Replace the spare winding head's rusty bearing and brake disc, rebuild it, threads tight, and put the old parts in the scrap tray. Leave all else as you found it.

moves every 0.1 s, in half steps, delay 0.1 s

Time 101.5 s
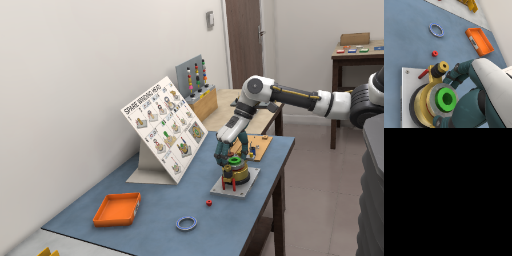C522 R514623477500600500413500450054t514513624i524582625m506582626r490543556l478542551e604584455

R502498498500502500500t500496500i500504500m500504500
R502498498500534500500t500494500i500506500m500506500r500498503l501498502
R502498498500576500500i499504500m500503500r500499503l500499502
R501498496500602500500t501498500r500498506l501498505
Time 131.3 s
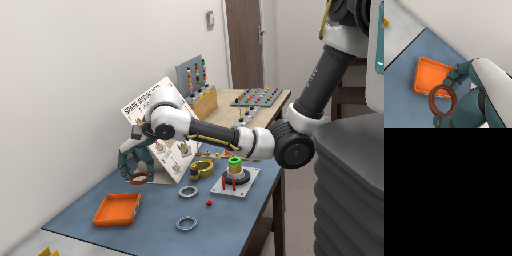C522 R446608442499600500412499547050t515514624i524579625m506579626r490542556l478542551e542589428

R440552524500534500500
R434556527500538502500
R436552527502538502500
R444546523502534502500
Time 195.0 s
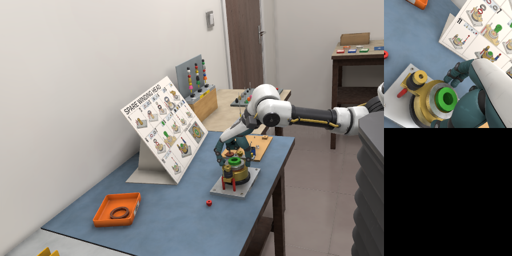C522 R514624477501600500403501523059t515509625i524583626m506583626r491540566l479539559e615587456

R500496498498398500500t500505500i500498500m500498500l500500499
R500498498498402500500t501510499i500496500m500496499r500500497l500500497
R500496498498416502500t501516498i499492499m500493498
R500494498498452502500m500493498r500500497l501500497
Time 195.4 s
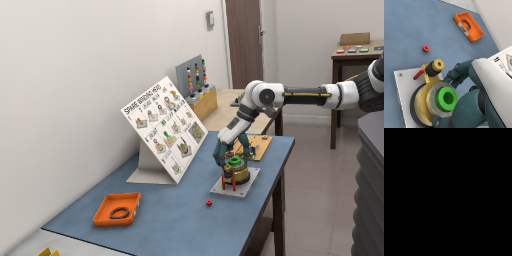C522 R514624477501600501410501457054t515513624i524582626m506582625r491540563l479539557e612577471

R499494496498500500500t500517498i499489499m500490498r499500497
R499494496500548500500l501501498
R501496496500582500500r500500497l500500498
R501496496500598500500l500500498
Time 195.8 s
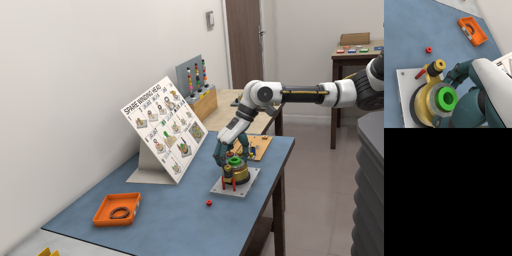C522 R514624477501600500402501480053t514513624i524581625m506581625r490540561l479539555e615579468

R500496498500600500500t502518497r500501497l500500498
R500496498502604500500
R500496498502608500500
R499496496502614500500r500501498l500501499
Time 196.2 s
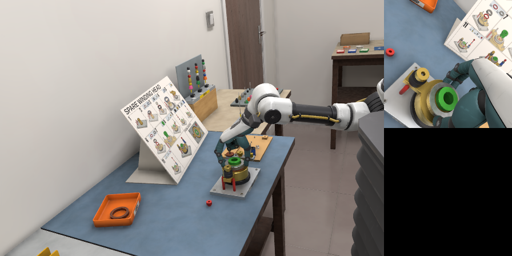C522 R514624477500600499414501550053t514513624i524581625m506581625r490541558l479539553e611592446

R499496496502614500500
R499496496503612497500
R497496497502610498500t503517498r499501499l500501499
R497494497502578500500
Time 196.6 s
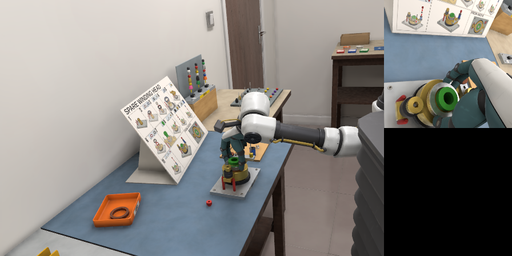C522 R514624476500600499476501597053t514513624i524581625m506581625r490542556l478541552e594596427

R500494498502534500500
R500494498
hold
hold
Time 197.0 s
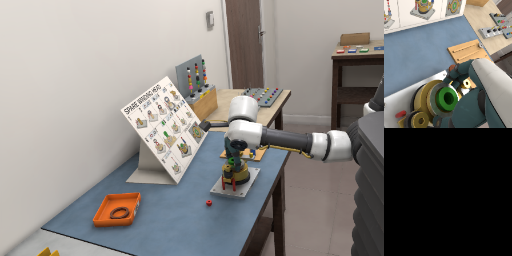C522 R514624477500600500491500600053t514513624i524581625m506581625r490542556l478541551e590595426

Rt502511499i499494499m500494499
R499494496500502500500t500502500i500499500m500499500
Rt500498500i500502500m500502500
R500496498500492500500t500496500i500504500m500504500
R500496498500454500500t501493500i500506500m500506500r500499501l500499501
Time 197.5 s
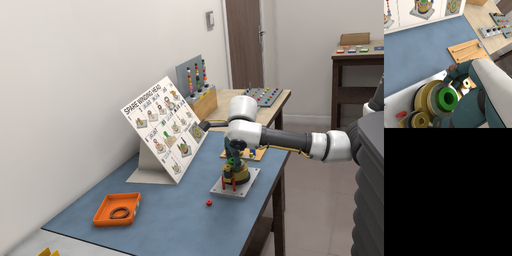C522 R514624476500600500489500599058t514511624i524584625m506584626r490542556l478541551e590595426

R502498500500414500500t501495500i500504500r501497503l501498503
R504498499500392500500m500502500r500499506l501499505
R504498499500386500500r500499505l501499504
R503496497500390500500
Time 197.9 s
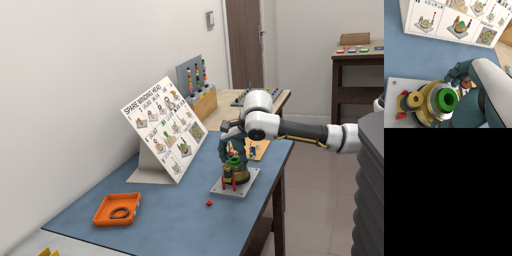C522 R514624477501600500429501570067t515506624i524587625m506588626r490540561l479539556e606595438

R502496498500392500500t500505500i500495500m500495500r500500505l500500504
R500496498498394500500t500502500i500499500m500499500
R500498498498396500500i500499500m500499500
R500498498498398500500t500505500i500495500m500495500
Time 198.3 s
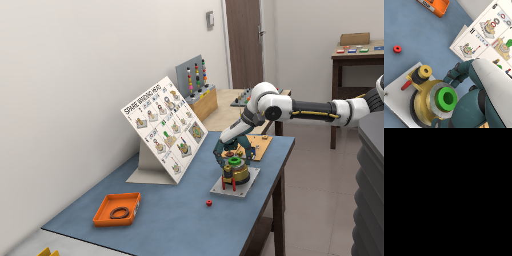C522 R514624477501600501400501503062t515508624i524585625m506586626r490540566l478539559e616584462

R500498498498400500500t500505500i500495500m500495500
R500494498496420501500i500495500m500495500
R500494498496456501500i500499500m500499500
R500496498498506500500t500509500i499496500m500496499r500500498l501500499
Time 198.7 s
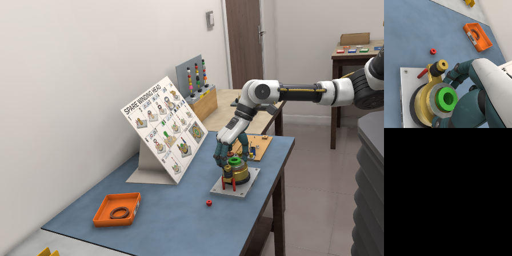C522 R514624477501600500413500451056t515511624i524582626m506582626r490540566l478539560e611576472

R502498498500554500500t501516498i499493499m500493498r500500497l501500497
R503498497500584500500t501518498i499492499m500492498
R501498496500598500500t501519497i499490499m500491498r500500497l501500497
R499498496502602500500t502517498m500490498r500500497
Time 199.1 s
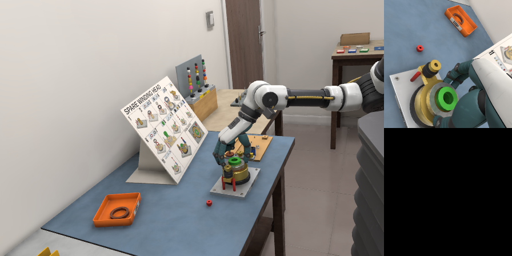C522 R514624477501600499400501498053t514513624i524582625m506581625r490540563l479540557e616582464

R499498496502606500500l500500498
R499498496502610500500r500500497l500500498
R499498496502612500500
R499498496502612500500r500501497l500501498
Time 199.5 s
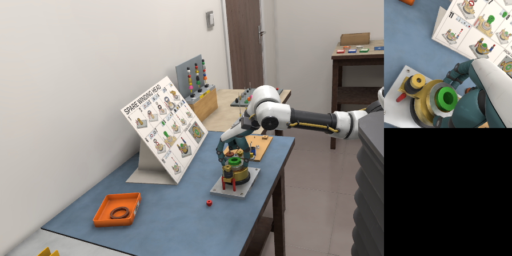C522 R514624477500600499427500569053t514513624i524581625m506581625r490540560l479540554e607594439

R497498497502612498500
R497498497502610498500t502514498i499492499m500493498
R497496497502574498500t501506500i500497500m500497500r500499500l500499500
R499496496502532500500t500499500i500501500m500501500r500499501l500499501
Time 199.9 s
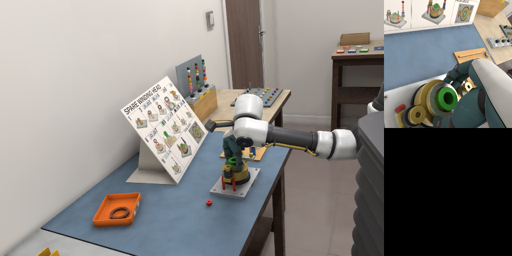C522 R514624476500600500488500599054t513513624i524581625m506581625r490541558l478540553e591595426

R500496498t501497500i500503500m500503500
R500498498500496498500t501496500i500505500m500505500r500500501
R500498498500460498500t502494500i500506500m500506500r500500502l501500502
R502498498500418500500t501496500i500503500m500503500r500499503l500500503
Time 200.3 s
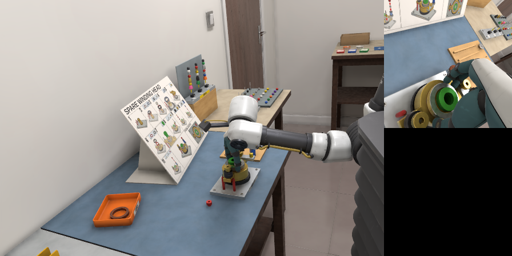C522 R514624476501600500480500598064t514508624i524586625m506586625r490540559l478540554e592595427

R504496499500394500500t501498500r500501504l500500503
R504496499500386500500r500501504l500500503
R502496500498388500500r500501503
R500496498498390500500t500504500i500496500m500496500r500500503l501500503
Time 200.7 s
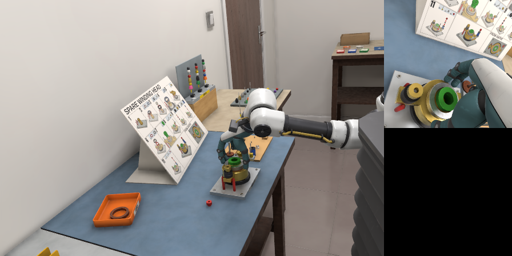C522 R514624477501600500418501557067t515506624i524587625m506587625r490540564l478539558e610593443

R499496496498394502500t500502500i500497500
R499496496498396502500t500506500i500497500r499500500l500500501
R499496496498398500500i500495500m500495500r499500500
R500496498498400500500t500504500m500495500
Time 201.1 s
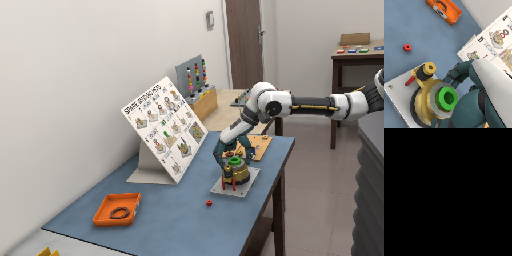C522 R514624477501600501401501487057t515511624i524583625m506583625r490540566l478539560e616581466

R498496498498416500500t500504500i500499500m501500500
R500496498498452500500t500503500i500499500m501499500
R502496498498500500500t500510499i499496500m500496499r500500498l501500498
R502496498500550500500t500516498i499492499m500492498r501500497
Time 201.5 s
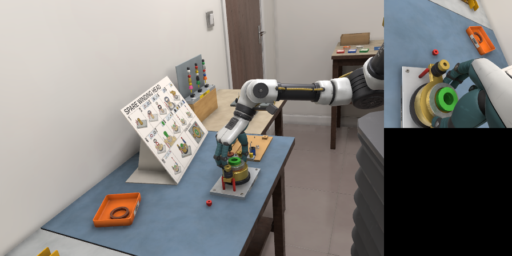C522 R514624477501600500411501454055t515512624i524582625m507582625r490540565l478539559e612576472

R502496498500582500500t501517498i499491499m500491498l501500497
R499496496500596500500t501518498i499490499m500490498r500500497
R499496496500602500500i499490499r500500497l501500498
R499496496502604500500r500500497l500500498
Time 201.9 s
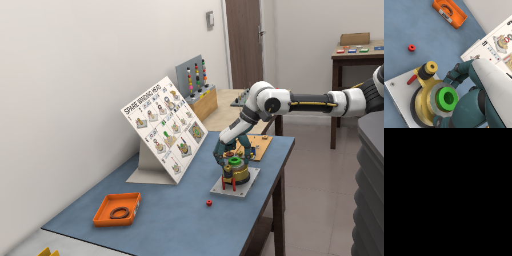C522 R514624477501600499401501515053t514513624i524581625m507581625r490540562l479539556e616586459

R500496498502608500500t503518497r500500497l500500498
R500496498502612500500
R500496498504614499500r500501497l500501498
R497496497503614497500
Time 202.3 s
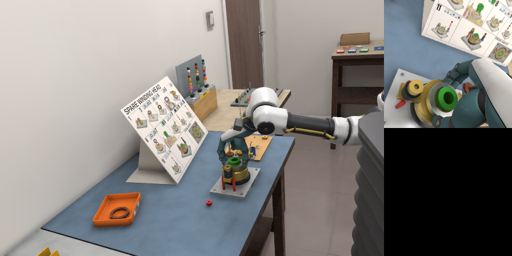C522 R514624477500600499440501580053t515513624i524581625m507581625r490540559l479540554e604595435

R497496497502610498500
R497496497502576500500r499501499l500501498
R500496498502534500500
R500494498
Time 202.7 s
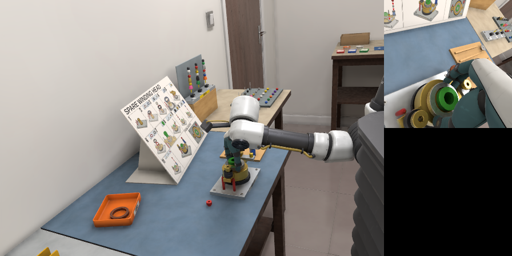C522 R514624476500600500490500600053t514513624i524581625m506581625r490541557l478541551e591595426

Rt503518498r500502499
hold
hold
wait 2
R498494498
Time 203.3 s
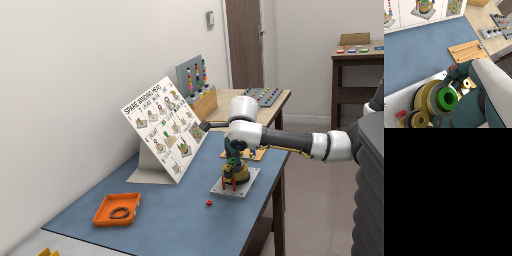C522 R514624476500600500490500600053t514513624i524581625m506581625r490543556l478541551e590595426

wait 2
R500494498500502500500t502511499i500494500m500494499
Rt500502500i500499500m500499500
Rt500498500i500502500m500502500
R500494498502492500500t500496500i500504500m500504500
R500496498500454500500t501494500i500506500m500506500r500499501l500499501
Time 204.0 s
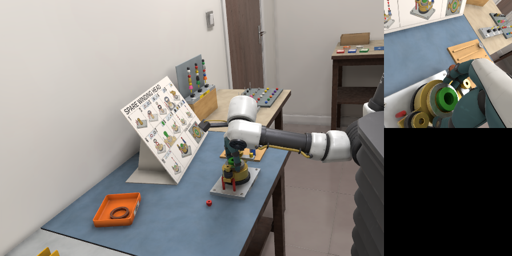C522 R514624476500600500491500600057t514511624i524583625m506583625r490543556l478541551e590595426

R502500498500414500500i500504500r500499502l501498503
R504498499500394500500t501497500m500502500r500498506l501498505
R504496499500388500500r500499504
R502496500498388500500
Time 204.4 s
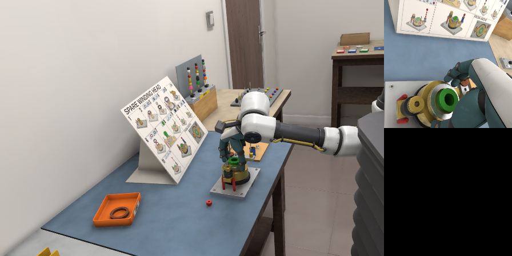C522 R514624477501600500437500578067t515506624i524587625m506588625r490541560l479539555e605595438

R502498498498390500500t500505500i500495500m500495500r500499505l500500504
R501498496498394502500t500502500i500499500m500499500
R501498496498396500500i500499500m500499500
R500496498498398500500t500504500i500495500m500495500
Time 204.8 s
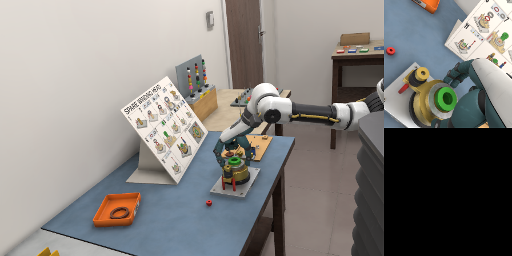C522 R514624477501600501401501512062t515508624i524585625m506585625r490540565l479539559e616584462

R500496498498400500500i500495500m500495500
R500496498498420500500t500505500i500495500m500495500
R500496498498458500500t499500500i499500500m500499500
R502498498498504500500t500507500i499497500m500497499r500500499
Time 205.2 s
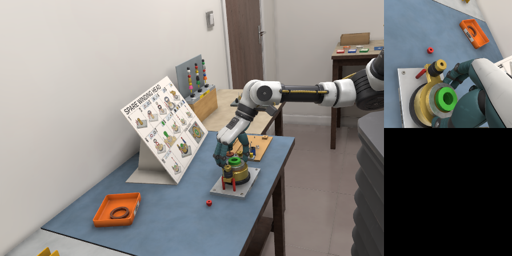C522 R514624477500600501412501453056t515511624i524582626m506581626r490540566l479539559e611576472

R502498498498552500500t500514499i499494500m500494499r500500497l501500497
R501498496500584500500t501519498i500491499m500492498
R501498496500598500500t502517498r500500497
R499498496500602500500t503518498i499490499m500490498r500500497l501500498
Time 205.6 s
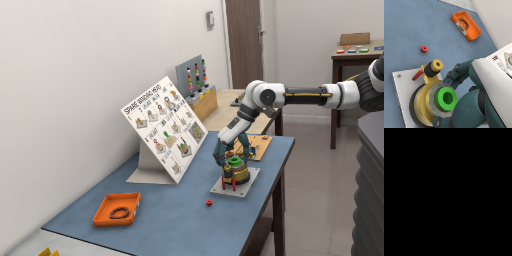C522 R514624477501600500401501490054t514513624i524581626m506581625r490540563l479539557e616582463

R499498496502606500500l501500498
R499496496502612500500r500500497l500500498
R499496496502612500500l500500498
R497498497502612500500r500501497l500500498
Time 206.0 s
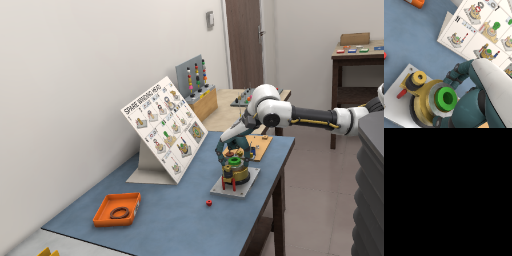C522 R514624477500600499421501561053t514513625i524581625m507581625r490540560l479539554e607594439

R497498497502612500500
R497496497502608500500t502515498i500493499m499493499l500501499
R497496497502574498500t501506500i500497500m500497500r500500501l500501500
R497496497502534498500t502499500i500501500m500501500r500499501l500500501
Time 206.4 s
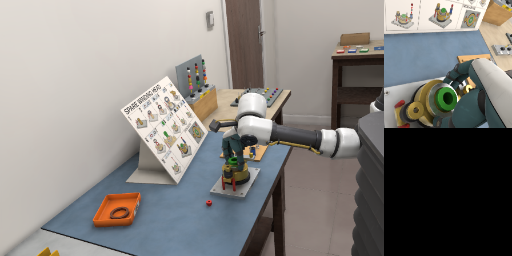C522 R514624477500600500483500599054t512512624i524581625m506581626r491541558l479540552e591595426

Rt503497500i499504500m500502499
R502496498500496500500t502495500i499506500m500504500
R502498498500460500500t502495500i500506500m500505500r500500503l500500502
R502498498500420500500t501497500i500503500l501499503
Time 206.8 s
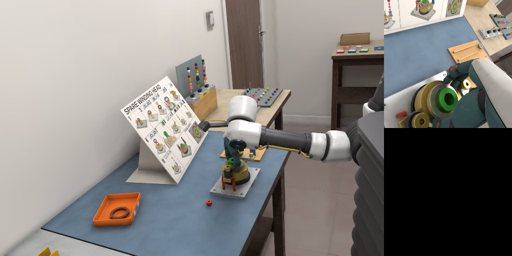C522 R513624476500600500487500599062t514508624i523585626m507585625r491540559l479539554e592595426

R504498499500396500500
R502496500500390500500r500500502l501499502
R502496500500390500500r500500502l500500502
R500496498498390502500
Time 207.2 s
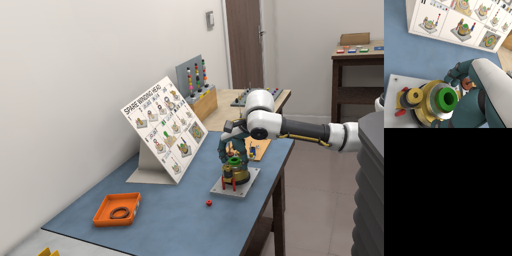C522 R514624477501600500425501566066t515506624i524587626m507588625r491540562l479538557e609593442

R499496496498392500500r499500502
R499496496498398500500l500500501
R499494496498402500500r500500502l500500501
R500496498498404500500l500500501
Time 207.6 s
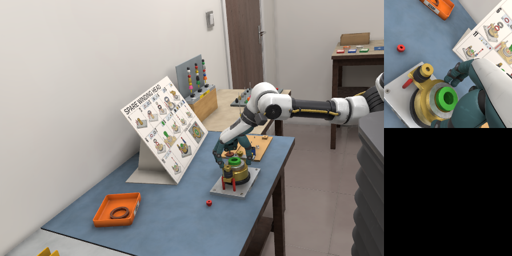C522 R514624477501600501400501498066t515506624i524587626m507588625r490540565l479539558e616581465

R498494498498420502500r500501501
R498494498497456503500
R500496498498486500500
hold
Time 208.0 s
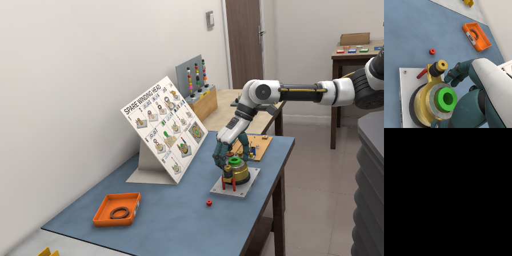C522 R514624477500600500411500454066t515506624i524587626m507588625r490540566l479539559e612576472

hold
hold
hold
R500498500
R500500500
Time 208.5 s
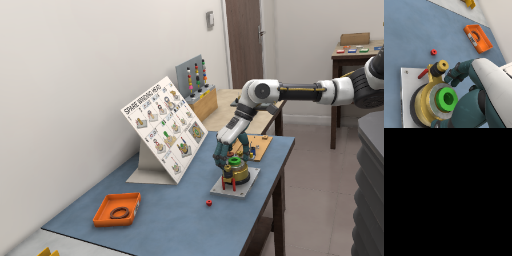C522 R514624477500600500411500454066t515506624i524587626m507588625r490540566l479539559e612576472

hold
hold
hold
R500498498500502500500t500511500i500490500m500489500
Rt500506500i500497500m500497500
